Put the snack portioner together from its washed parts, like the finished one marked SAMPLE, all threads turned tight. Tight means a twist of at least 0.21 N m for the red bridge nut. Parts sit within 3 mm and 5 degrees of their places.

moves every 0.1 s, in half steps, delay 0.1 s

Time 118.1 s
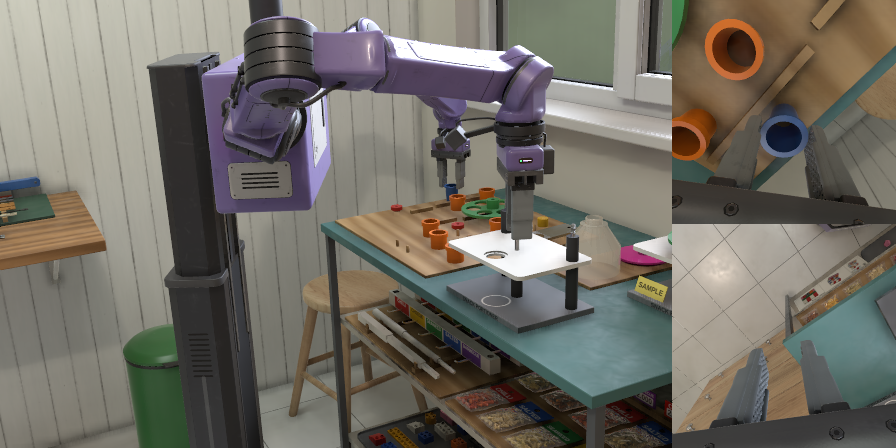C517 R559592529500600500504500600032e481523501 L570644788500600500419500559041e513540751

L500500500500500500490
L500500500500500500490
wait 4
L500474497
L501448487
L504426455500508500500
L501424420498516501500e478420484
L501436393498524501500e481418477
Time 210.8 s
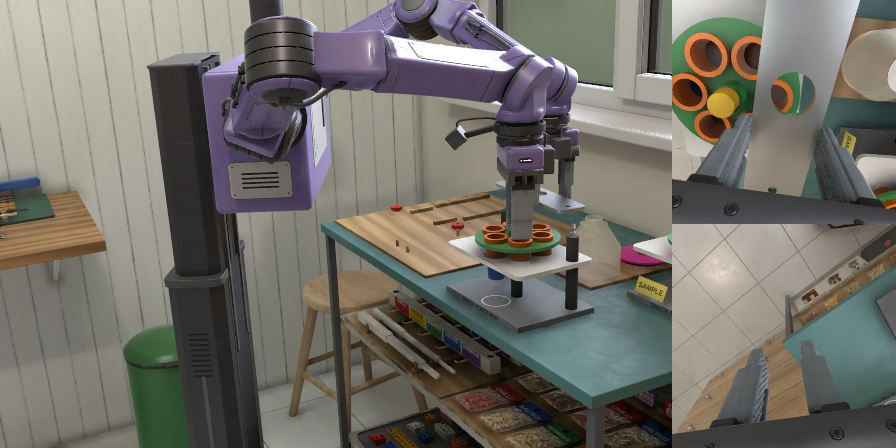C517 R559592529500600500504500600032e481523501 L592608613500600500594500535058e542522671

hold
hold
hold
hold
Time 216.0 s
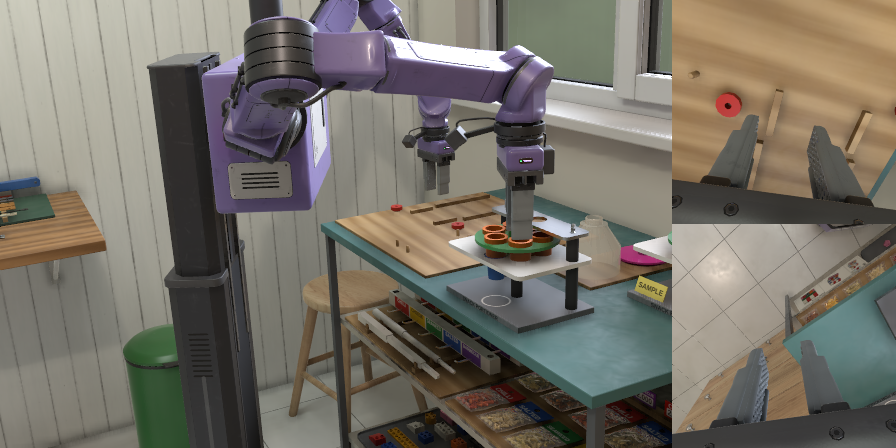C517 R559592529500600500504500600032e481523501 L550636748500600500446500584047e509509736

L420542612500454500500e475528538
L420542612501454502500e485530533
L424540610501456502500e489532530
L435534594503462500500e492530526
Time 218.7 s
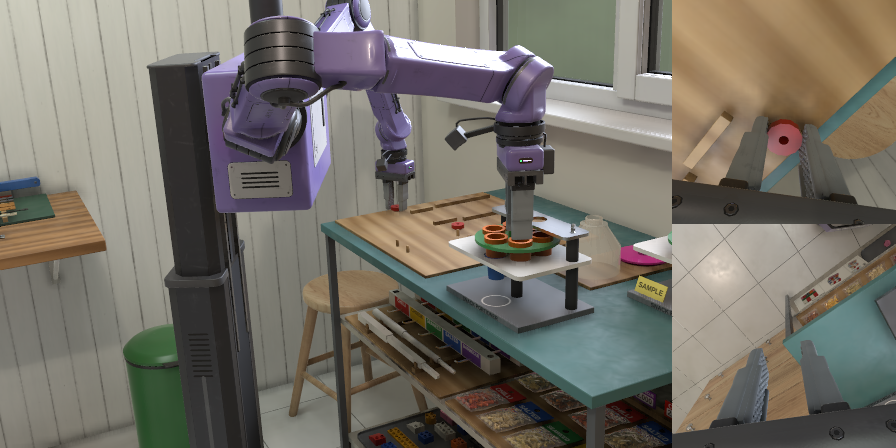C517 R559592529500600500504500600032e482523501 L531652773500600500419500559031e506521747

L532438455
L550440426
L567446405
L574452394
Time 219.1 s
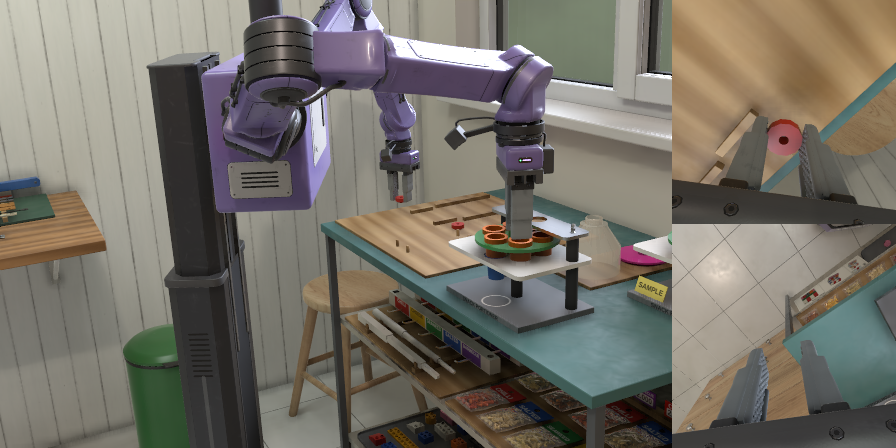C517 R559592529500600500504500600032e482523501 L537643765500600501419500559031e510512739

L576454390
L575456389
L575454389
L576454390
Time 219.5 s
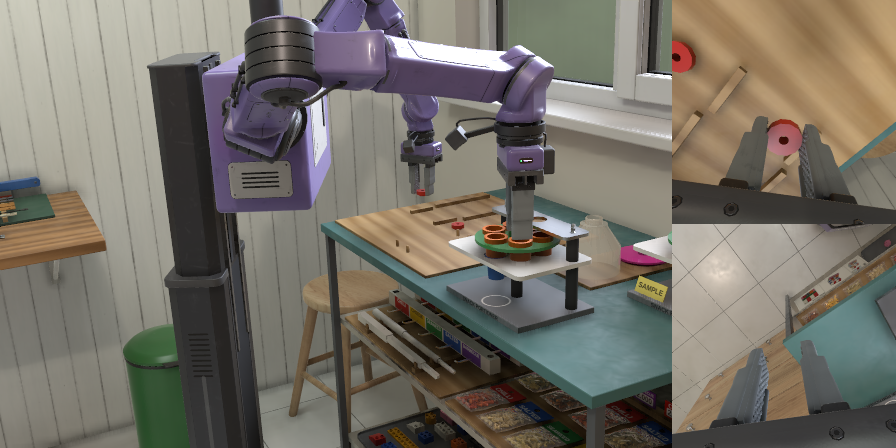C517 R559592529500600500504500600032e482523501 L550636747500600501419499559031e518505725

L573454390
L573456390
L564456384
L555456381
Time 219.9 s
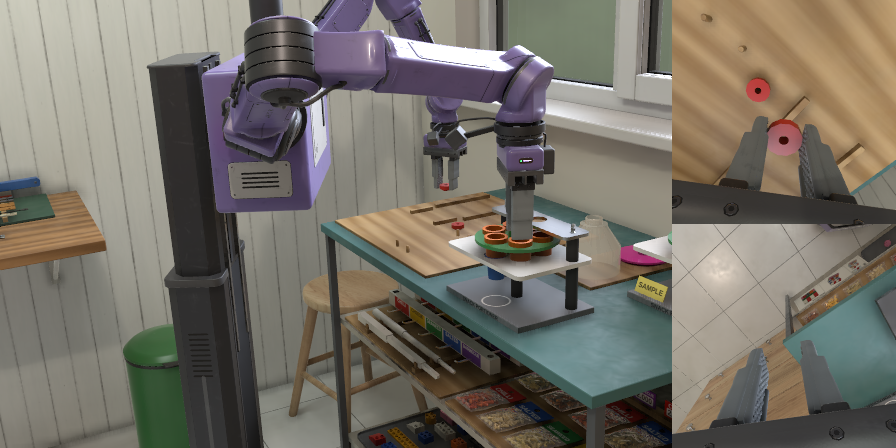C517 R559592529500600500504500600032e482523501 L563628729500600501419499559031e522500711

L540456375
L531456372e492474427
L523456368
L520458367
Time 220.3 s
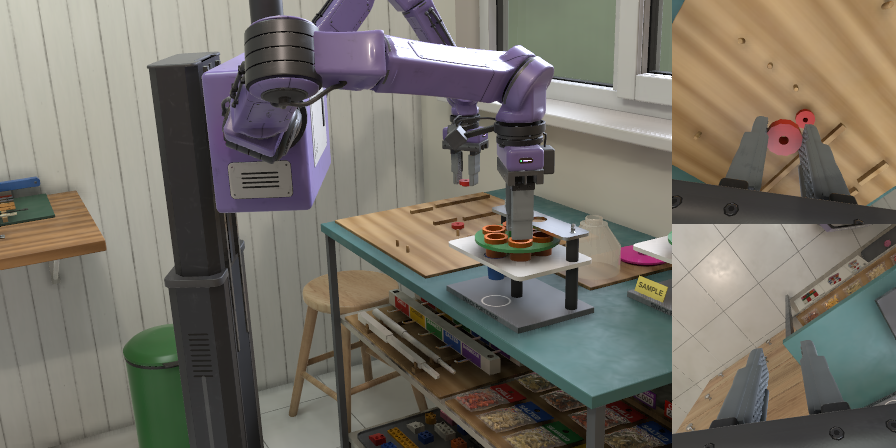C517 R559592529500600500504500600032e482523501 L570620707500600501419499559031e522496698

L518458368
L518458368
L518456368
L518458368
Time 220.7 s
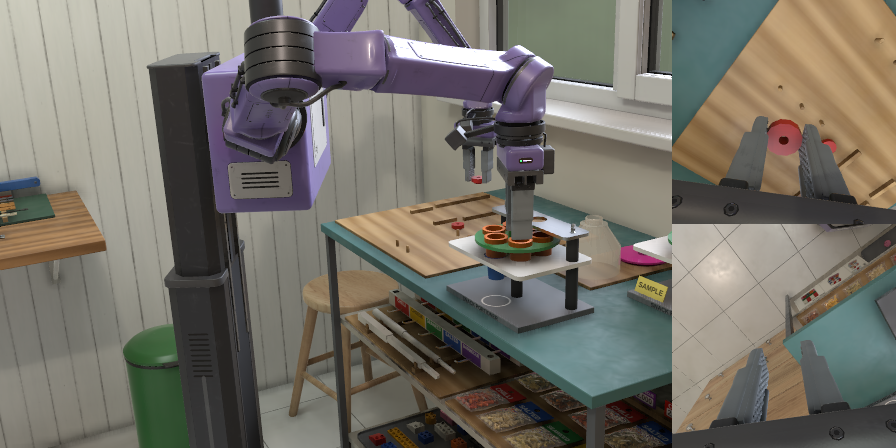C517 R559592529500600500504500600032e482523501 L573613685500600501419499559031e519493684

L520458367
L520462367
L520474367
L519490370e510520449
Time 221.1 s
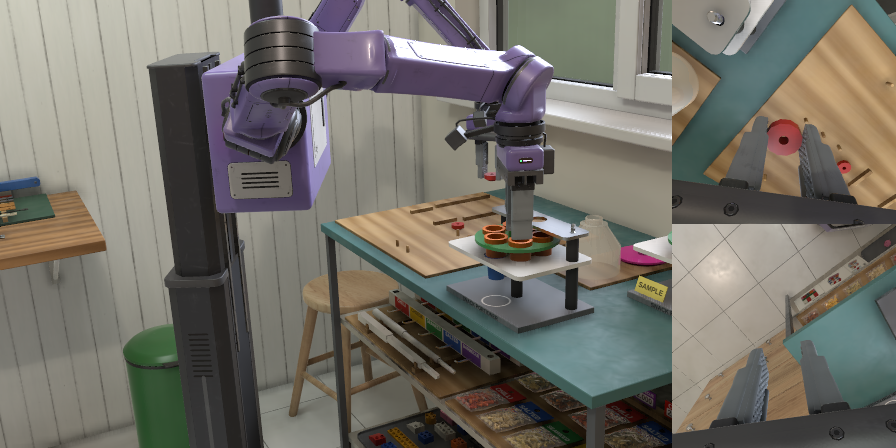C517 R559592529500600500504500600032e482523501 L576606663500600501419499559031e517494672

L516506389e521524468
L513516416
L506514451
L504508478
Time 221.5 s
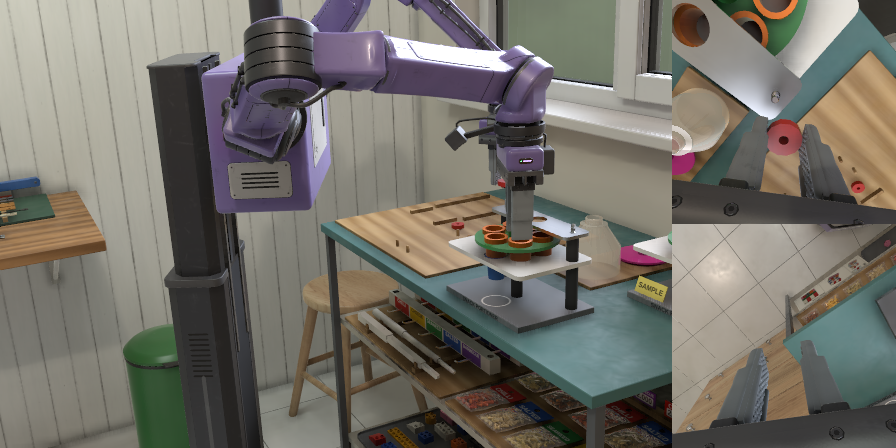C517 R559592529500600500504500600032e481523501 L579607645499600501419499559031e520498667

hold
hold
hold
hold
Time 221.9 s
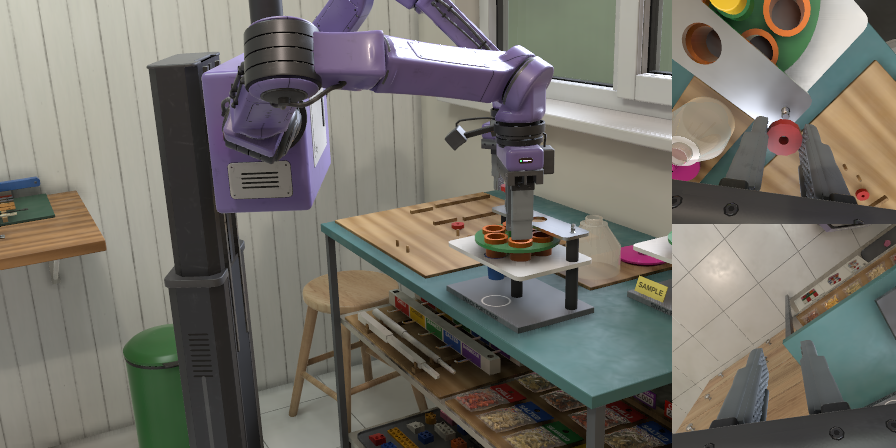C517 R559592529500600500504500600032e482523501 L579608643500600500419500559031e520498666

hold
L495508496
L490514490e507504503
L491518487e511506505
L493518490e513506508
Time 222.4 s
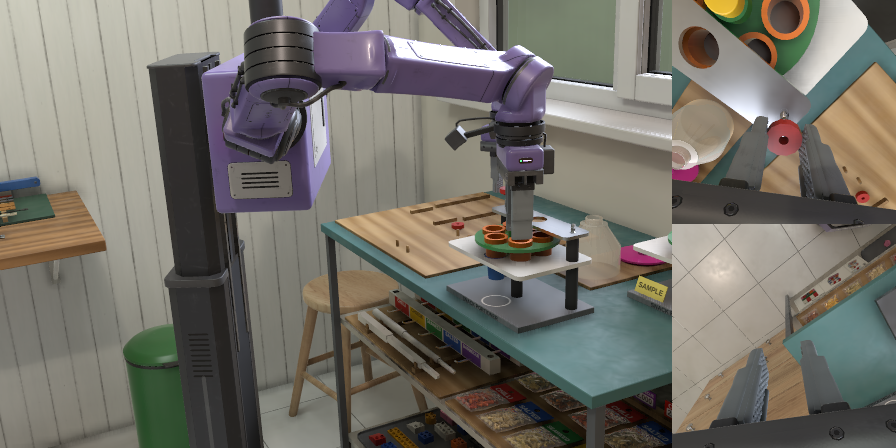C517 R559592529500600500504500600032e482523501 L578610642500600500419499559031e521499667

L496518495
L499516498
L500512500
hold
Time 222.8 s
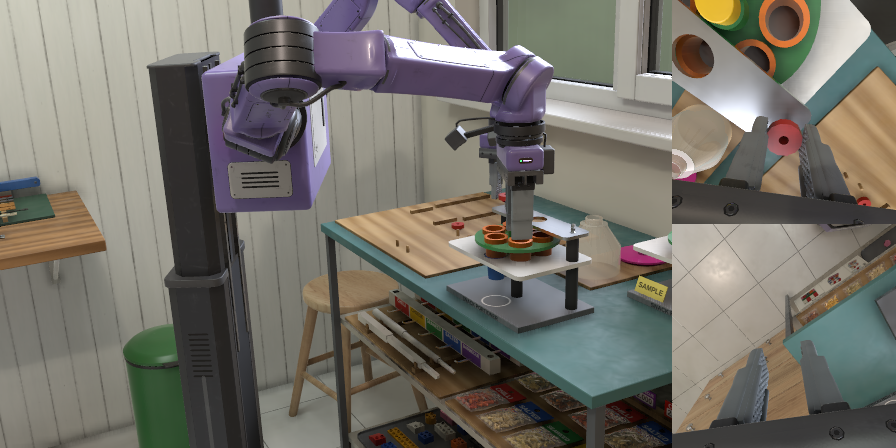C517 R559592529500600500504500600032e482523501 L578613641500600500419500559031e523500667

hold
hold
L500506500
L500512500
hold
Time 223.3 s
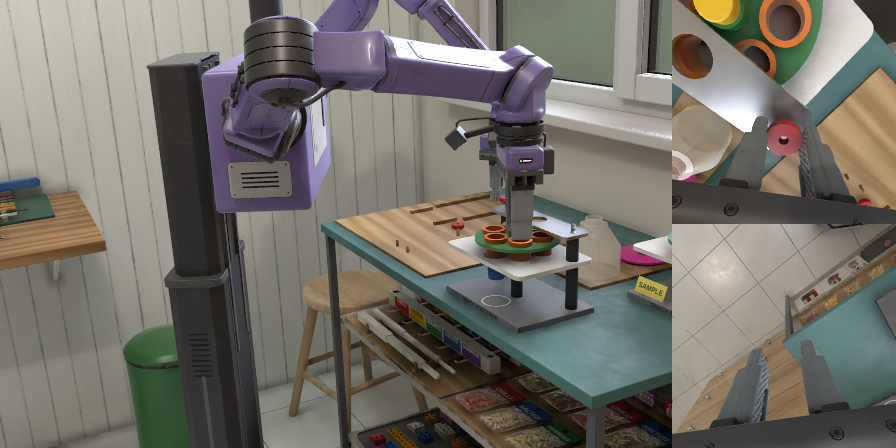C517 R559592529500600500504500600032e482523501 L578614641500600500419500559031e523500667

hold
L500504500
hold
hold
L500504500500544500500
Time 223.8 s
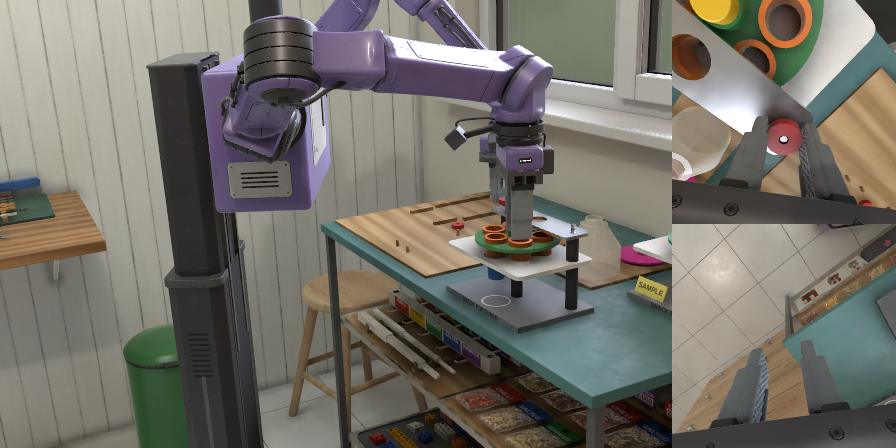C517 R559592529500600500504500600032e482523501 L578614641500600500419500559031e524500666

L500504500500586500500
L500504500498620501500
L500504500498632501500
L500504500498636501500
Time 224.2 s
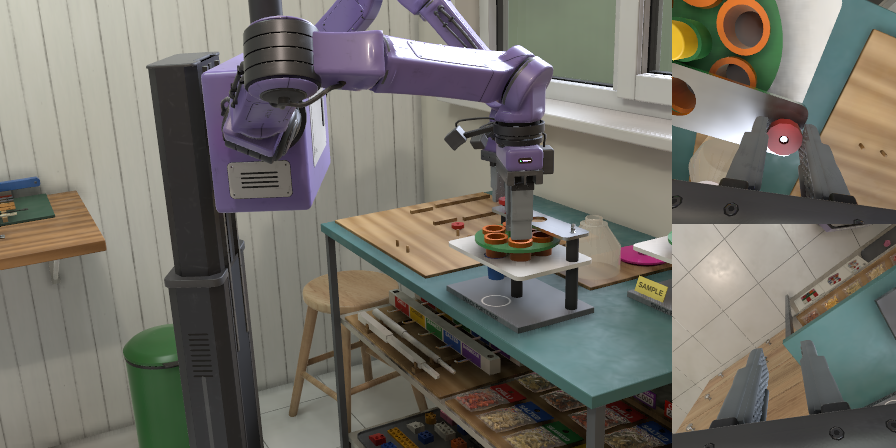C517 R559592529500600500504500600032e482523501 L578614641500600500464500593031e527501673

L500504500498636501500e532518568
L500504500498636501500
L500504500498636501500
L500504500498636501500
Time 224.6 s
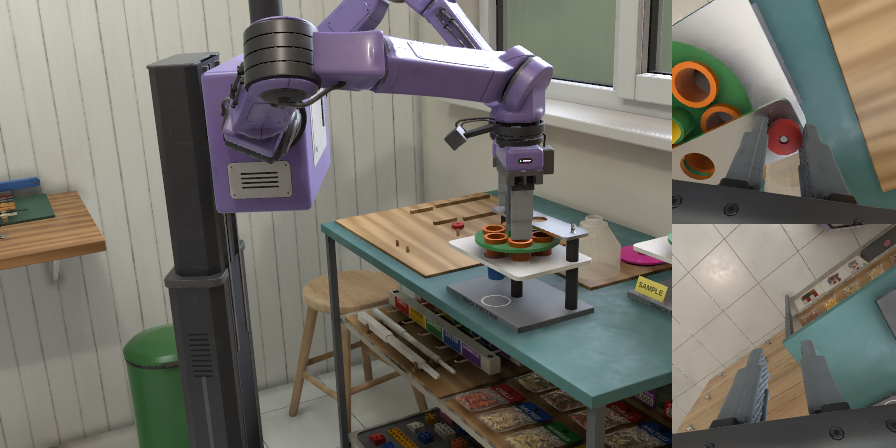C517 R559592529500600500504500600032e481523501 L578614641500600500541500591031e531504684

L500504500498636501500e531534564
L499504498498636501500
L499504498498636501500
L499504498498636501500e527546557
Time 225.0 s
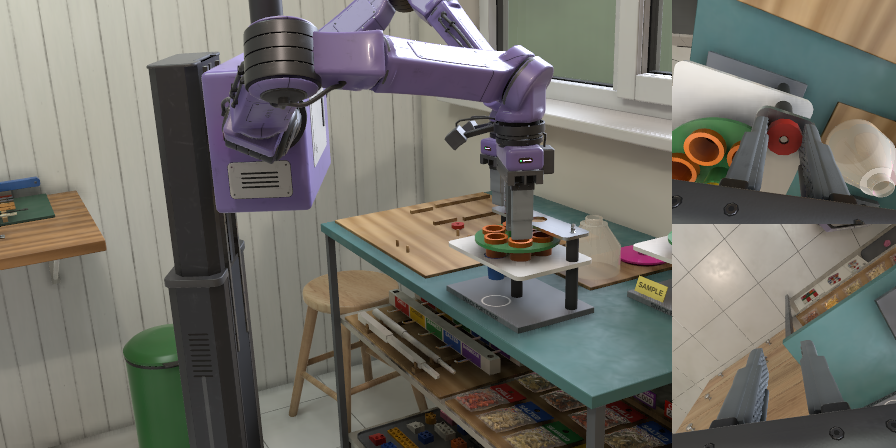C517 R559592529500600500504500600032e481523501 L578614641500600500593500536031e536509693

L499504498498636501500
L499504498498636501500
L499504498498636501500e522550548
L499504498498636501500
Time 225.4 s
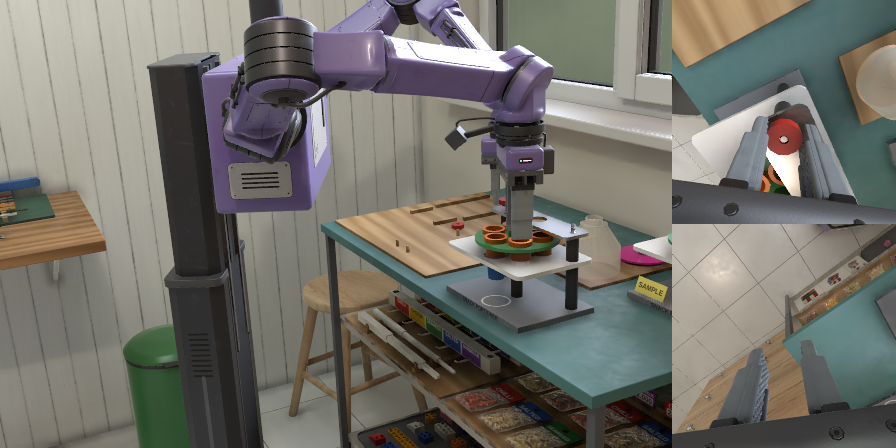C517 R559592529500600500504500600032e481523501 L578614641500600500591500460031e539516702

L499504498500636503500
L499504498501636502500e516552535
L497504500500636500500
L497504500498636501500
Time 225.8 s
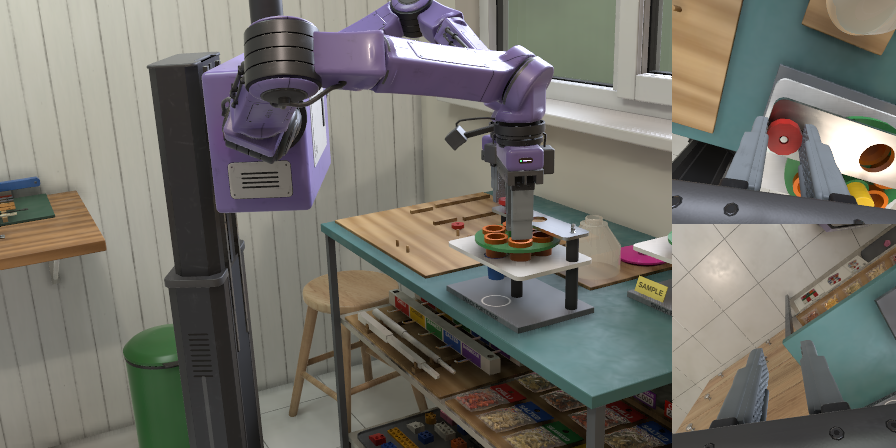C517 R559592529500600500504500600032e481523501 L578614641500600500536500407031e542524708

L497504500498636501500
L497504500498636501500e510548525
L497504500500636500500
L497504500500638500500
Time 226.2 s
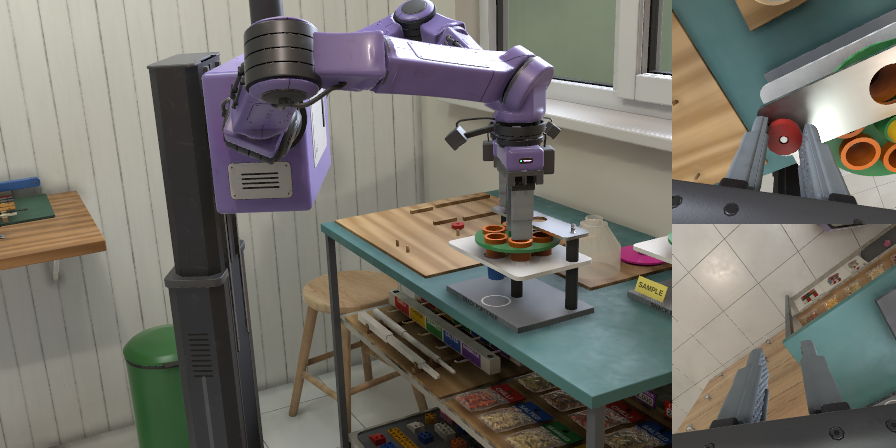C517 R559592529500600500504500600032e481523501 L578614641500600500460500408031e543531712

L497504500498638501500e507546517
L497504500500636503500
L498504501501628502510
L498504501500592500500e504532509
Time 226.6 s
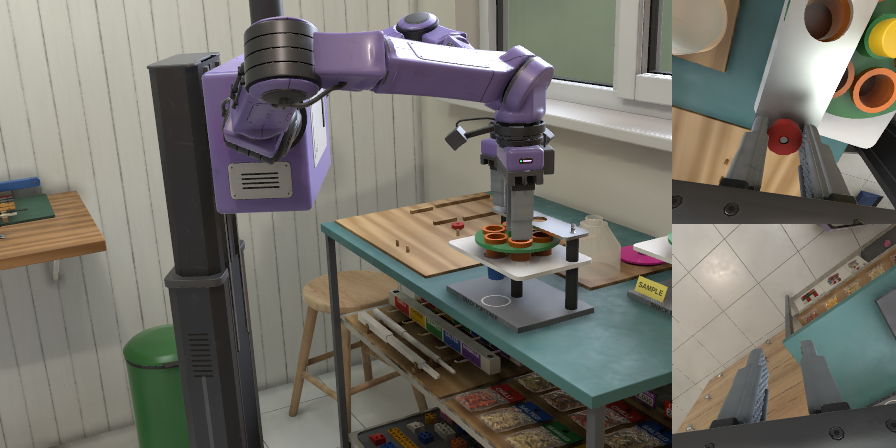C517 R559592529500600500504500600032e481523501 L578614641500600500407500463039e544537715

L501502502500552500500
L501500502
L501500502498498501500
L500500500500456500500
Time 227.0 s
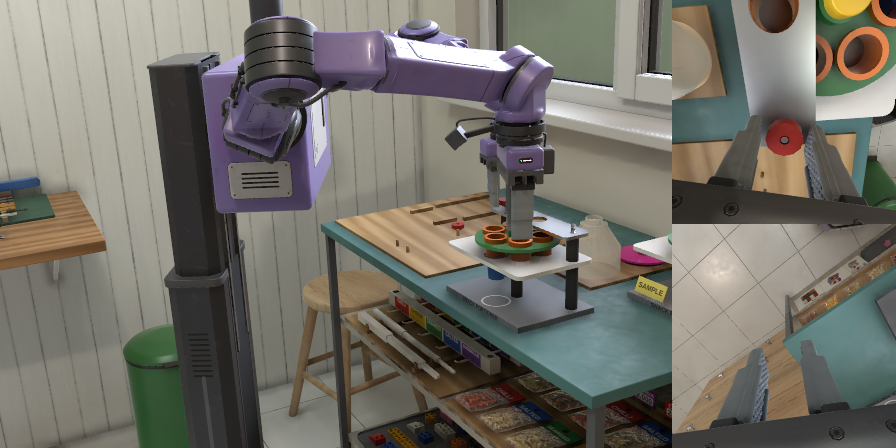C517 R559592529500600500504500600032e481523501 L578615641500600500401500484041e545540716

L500500500500412500500
L499498498500380500500e496466488
L500498500500368500500
L500498500500364500500
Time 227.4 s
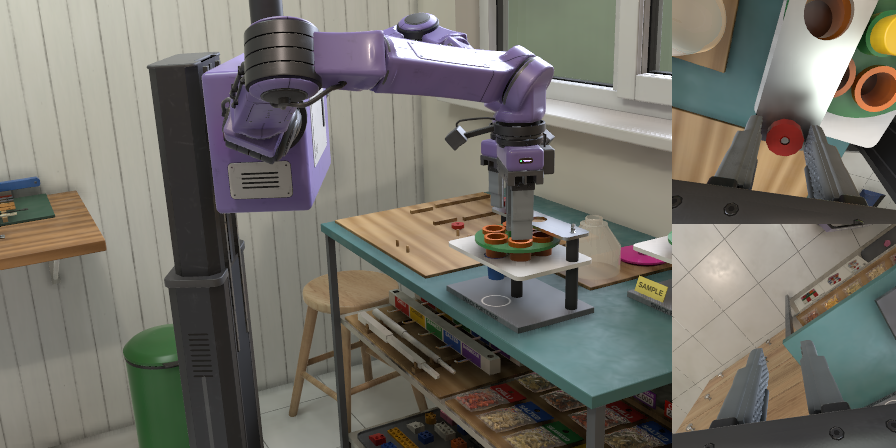C517 R559592529500600500504500600032e481523501 L578615641500600500426500432041e544535714

L500500500500364500500e494460482
L500500500500362500500
L500500500500362500500e492460479
L500500500502362499500
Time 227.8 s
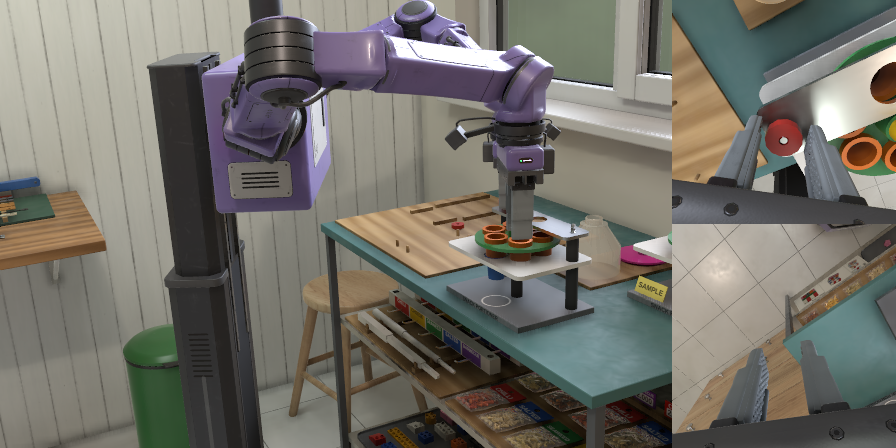C517 R559592529500600500504500600032e482523501 L578615641500600500498500400041e543528711

L498500501503364500500e490458473
L498498501501364502500
L501498502500364500500
L500500500500364500500e484456465
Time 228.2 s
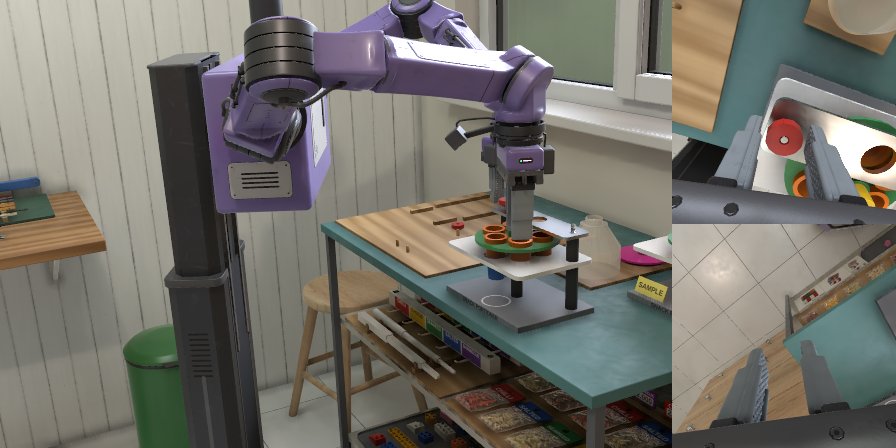C517 R559592529500600500504500600032e482523501 L578615641499600500570500429041e541520706

L500500500502364499500
L500500500500362500500
L500498500500362500500e482458454
L501498502500362500500
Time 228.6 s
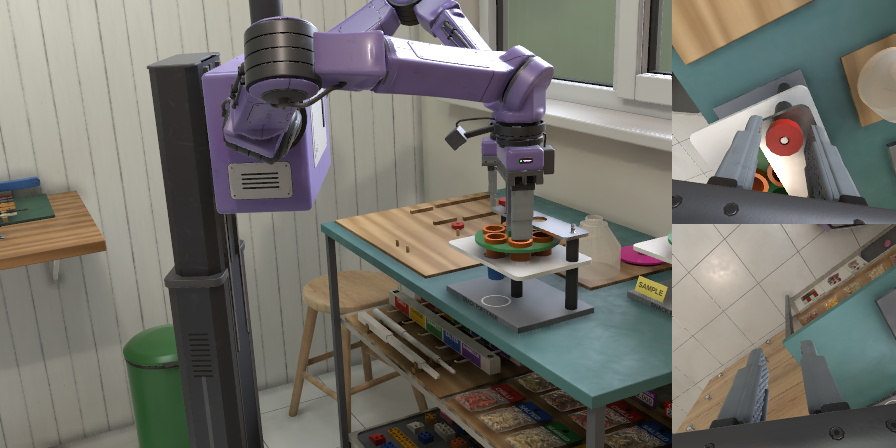C517 R559592529500600500504500600032e481523501 L578615641500600500600500501041e538513698

L500500500500364500500
L500500500500364500500
L500500500500364500500e476468443
L500498500501364502500
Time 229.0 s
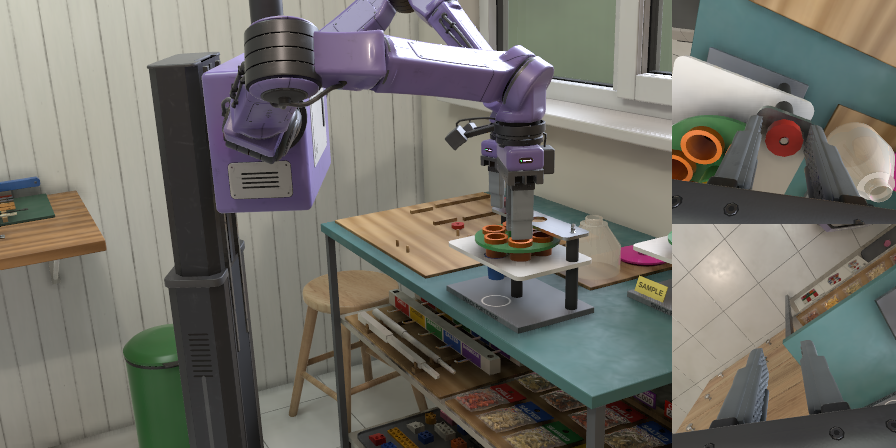C517 R559592529500600500504500600032e482523501 L578615641500600500562500579041e534506689

L501500502501364502500
L501500502500364500500
L501500502502364499500e471482439
L500500500502364499500
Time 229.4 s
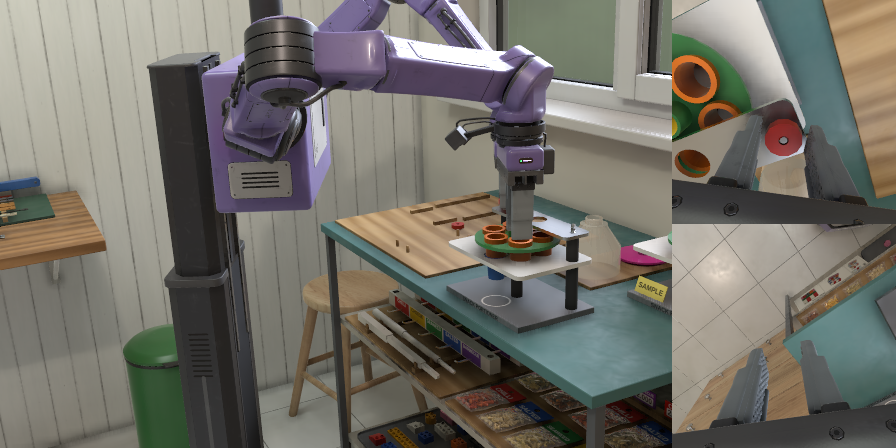C517 R559592529500600500504500600032e482523501 L578615641500600500496500600041e529502678

L500498500502364499500
L500498500500364500500
L500498500500364500500
L500500500500364500500e484498465
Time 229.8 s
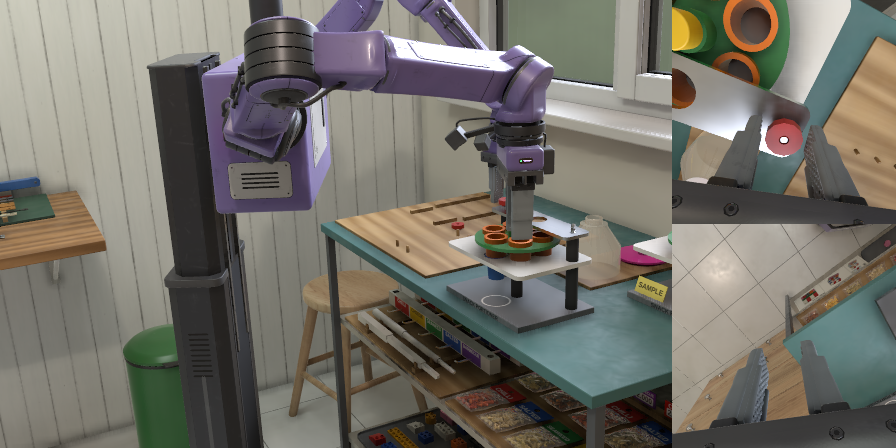C517 R559592529500600500504500600032e481523501 L578615641499600500419499559041e525501668

L500500500500364500500e494500485
L500500500500362500500e496500495
L498502501500362500500e497500492
L498500501502364499500e489500478
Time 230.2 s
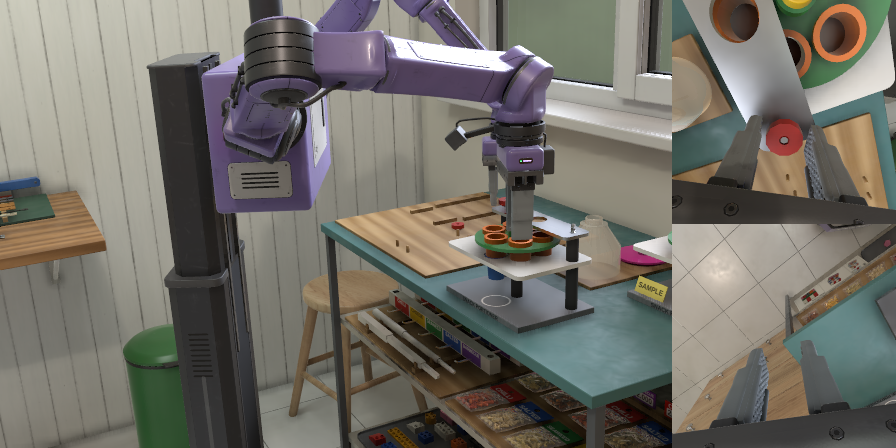C517 R559592529500600500504500600032e481523501 L578615641499600500400499493041e523501665

L500500500502372499500e490500480
L500500500500408500500
L500500500500450500500
hold
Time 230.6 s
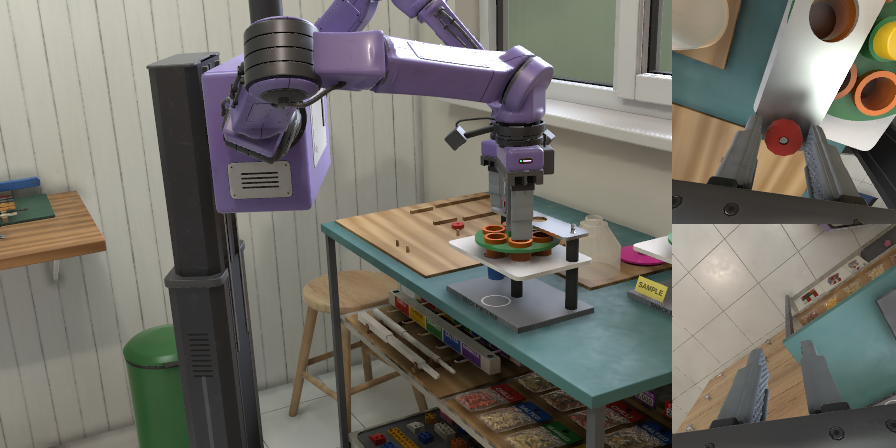C517 R559592529500600500504500600032e482523501 L578615641500600500422500438041e522501663

hold
hold
hold
L500500500500500500460
hold
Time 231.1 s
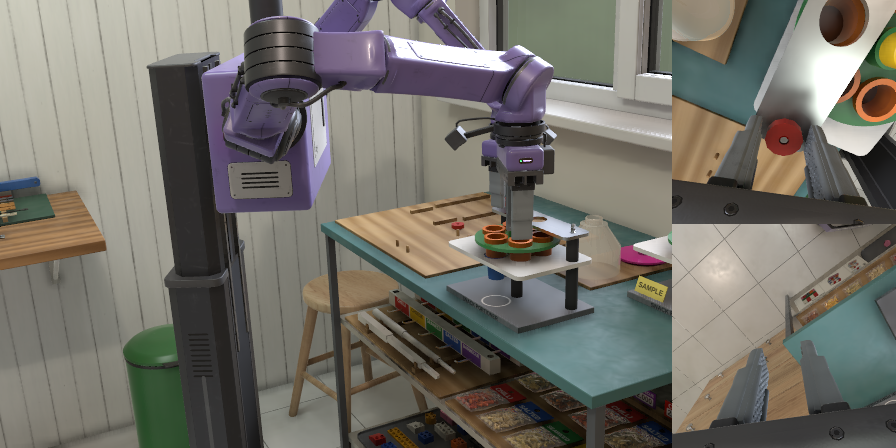C517 R559592529500600500504500600032e482523501 L578615641500600500422500437036e522501662

hold
hold
L500500500500524500500
L500500500500566500500
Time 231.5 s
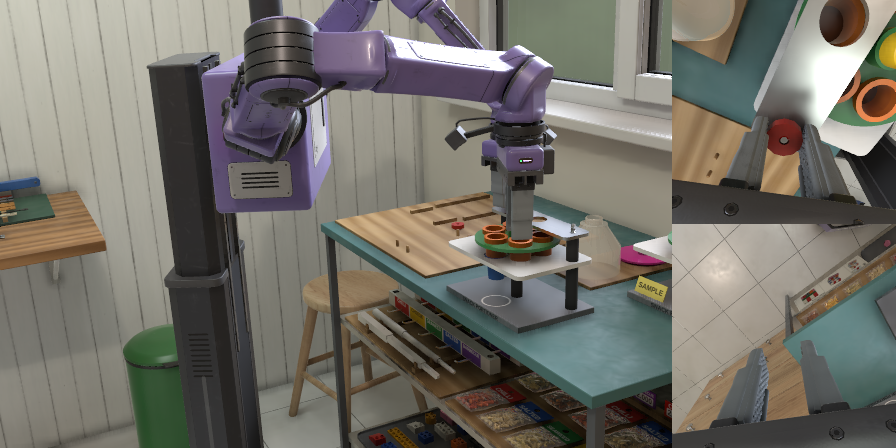C517 R559592529500600500504500600032e482523501 L578615641500600500420500439031e522501663

L500500500500606500500e524500550
L500500500500628500500
L500500500498634501500
L500500500498636501500
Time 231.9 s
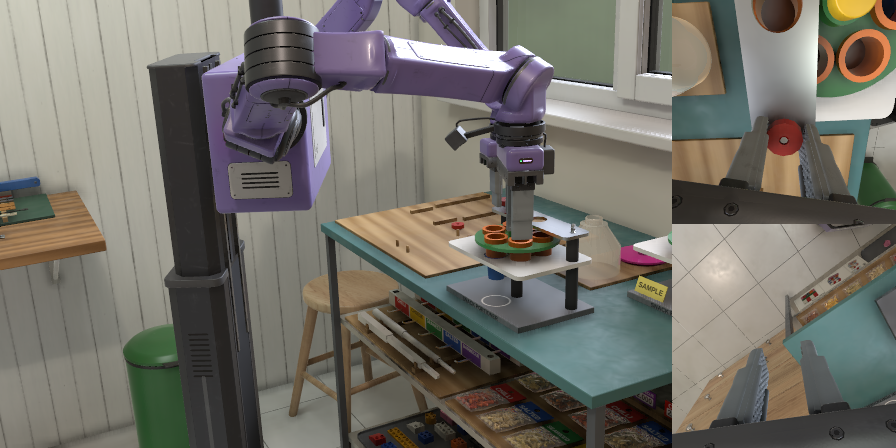C517 R559592529500600500504500600032e481523501 L578615641500600501401500511031e526501671

L500500500498636501500e531512567
L500500500498636501500
L500500500498636501500
L500500500498636501500
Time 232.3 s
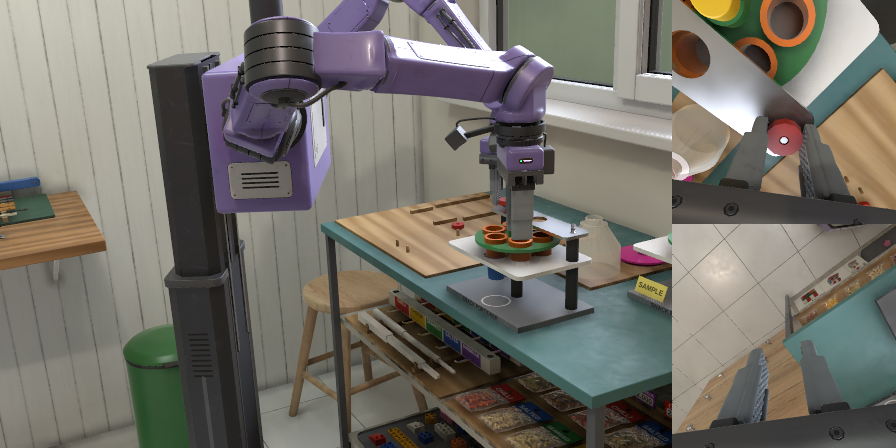C517 R559592529500600500504500600032e481523501 L578615641500600501431500573031e531503681

L500500500498636501500e531530567
L498500501498636501500
L498500501498636501500
L498500501498636501500e526542560
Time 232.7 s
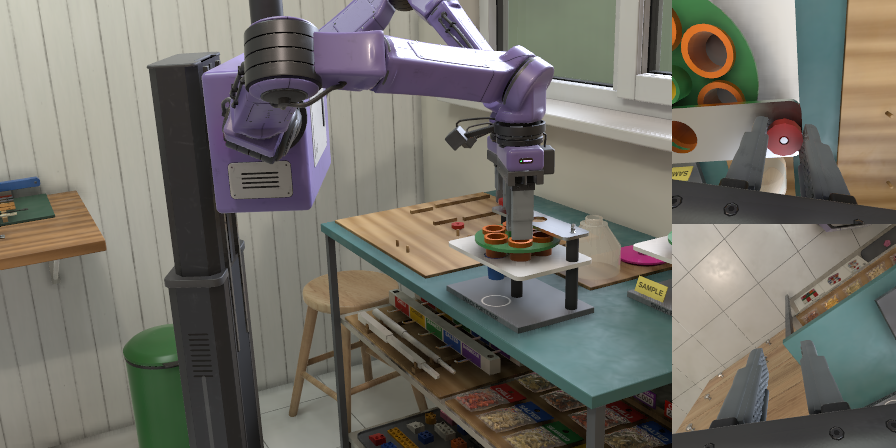C517 R560592529500600500504500600032e481523501 L578615641500600500504500600031e535508692

L498500501500638500500
L498500501500638500500e524548554
L498500501500636500500
L498500501501636502500
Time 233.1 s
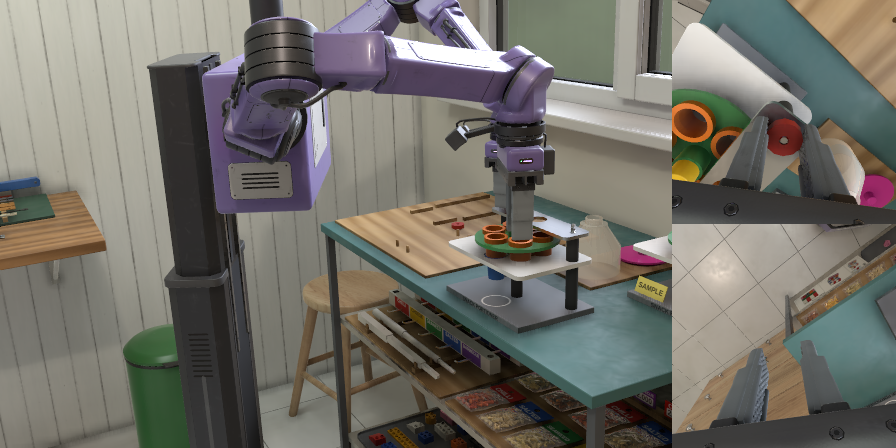C517 R560592529500600500504500600032e481523501 L578615641500600500575500566031e539515701

L498500501501636502500e518548542
L498500501500636500500
L498500501498636501500
L498500501498636501500e512548531
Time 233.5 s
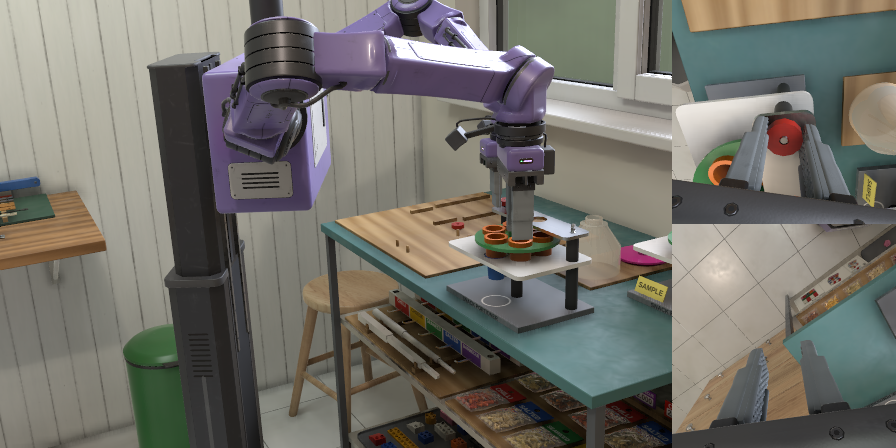C517 R560592529500600500504500600032e481523501 L578615641500600500600500493031e542523707

L500500500498638501500
L501500502500638500500e510548527
L501500502500638500500
L501500502500636500500
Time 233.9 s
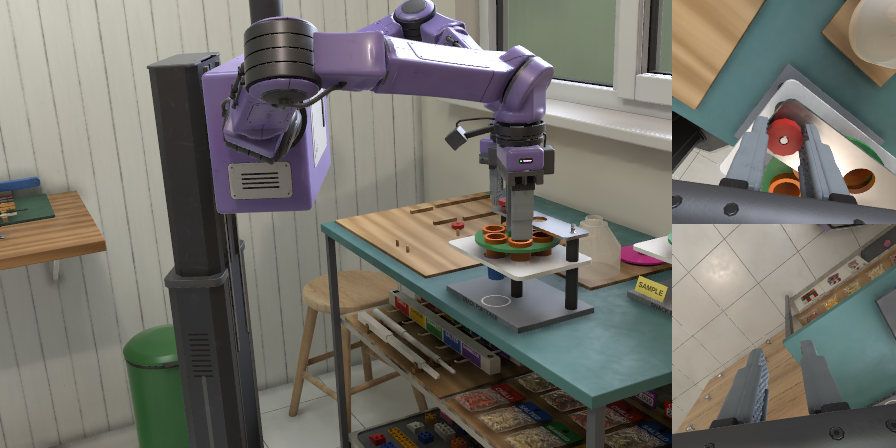C517 R559592529500600500504500600032e481523501 L578615641500600500564500423031e543531712

L501500502500636500500e507544517
L501500502500636500500
L501500502500636500500
L501500502500638500500e505542511
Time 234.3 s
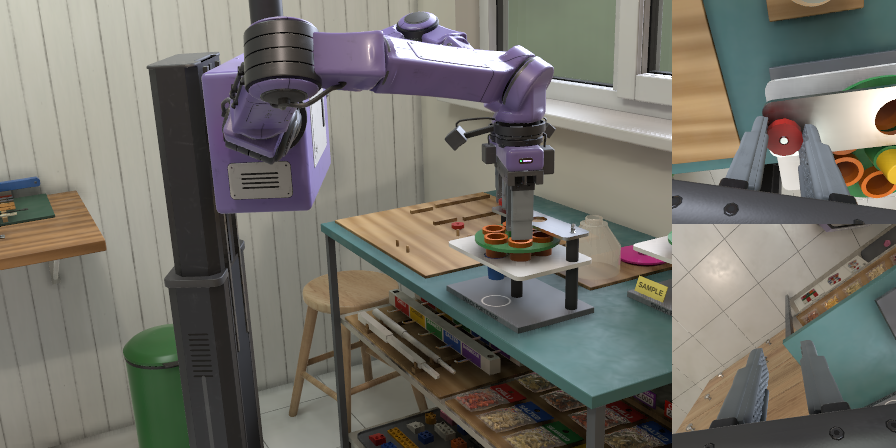C517 R559592529500600500504500600032e481523501 L578615641500600500490500401031e544537715

L500500500500638500500
L500500500500638500500
L500500500500636500500e504536505
L500500500500636500500
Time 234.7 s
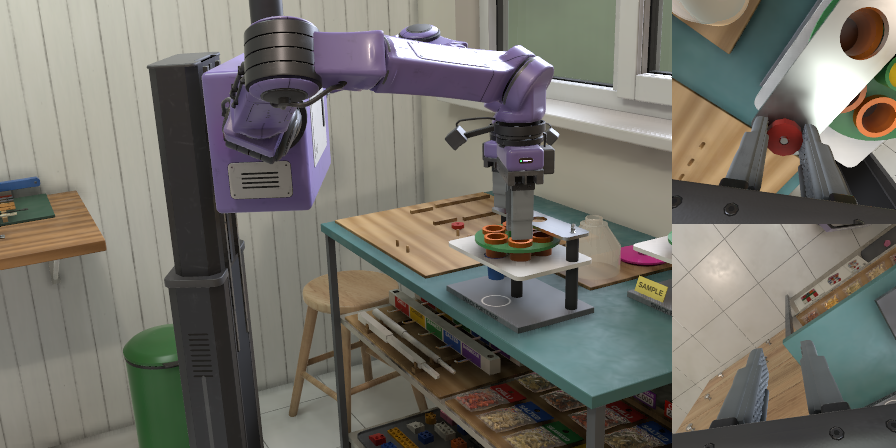C517 R559592529500600500504500600032e482523501 L578615641500600500421500438031e545544717

L500500500500612500510
L500500500500570500500
L500500500500532500500
hold
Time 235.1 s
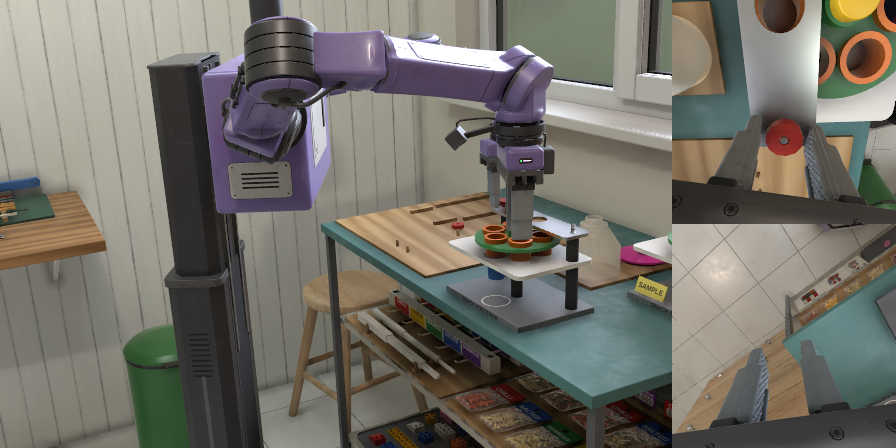C517 R559592529500600500504500600032e481523501 L578615641500600500401500484041e545547717

L500500500500478500500e500500500
L498500501500434500500
L498500501500394500500e499478496
L500500500500372500500
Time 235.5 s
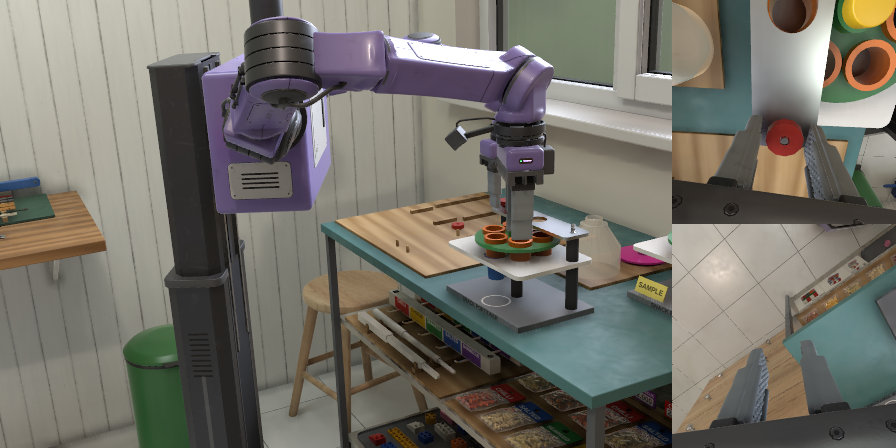C517 R559592529500600500504500600032e481523501 L578615641500600500415500448041e545545717

L500500500500366500500
L500498500500364500500e497462490
L500498500500364500500
L500498500500362500500e498468487
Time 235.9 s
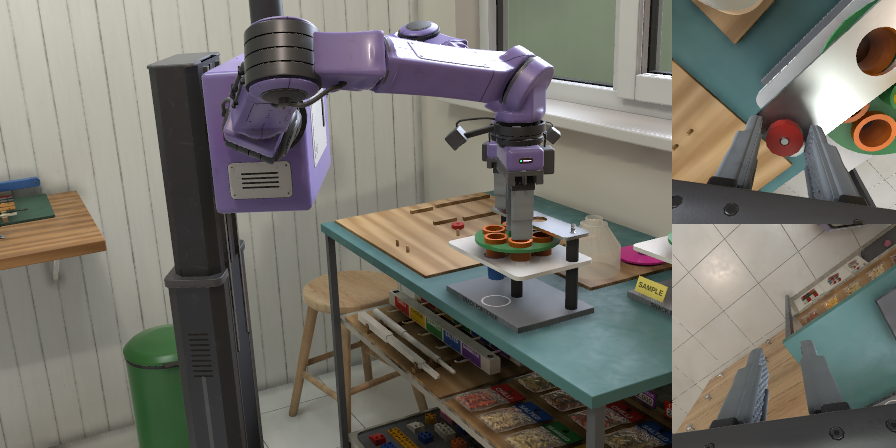C517 R559592529500600500504500600032e481523501 L578615641500600500468500405041e545539715

L500500500500362500500
L500500500500362500500
L500500500500364500500e494460482
L500498500503364500500
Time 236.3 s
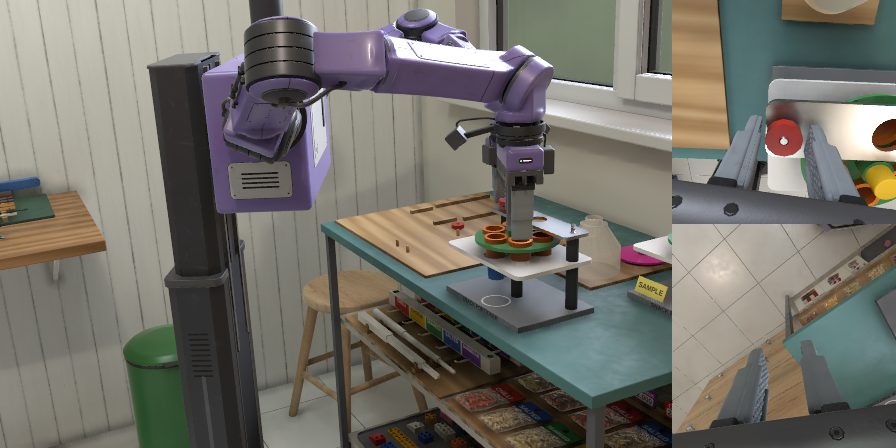C517 R559592529500600500504500600032e481523501 L578615641500600500546500411041e544532713

L498500501501364502500e494462477
L500498500500362500500
L500500500500362500500e491460477
L500498500502364499500
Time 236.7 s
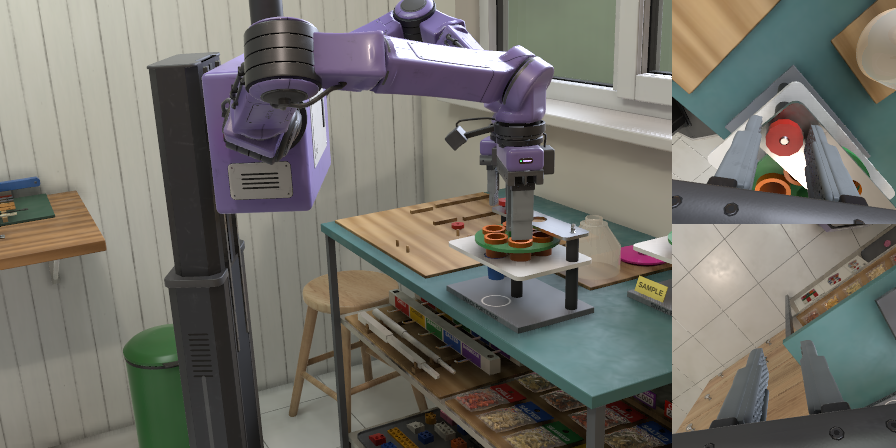C517 R559592529500600500504500600032e481523501 L578615641500600500596500471041e542525709

L500500500500364500500e489458468
L500498500500364500500
L501500502500362500500e486458463
L500500503501362502500
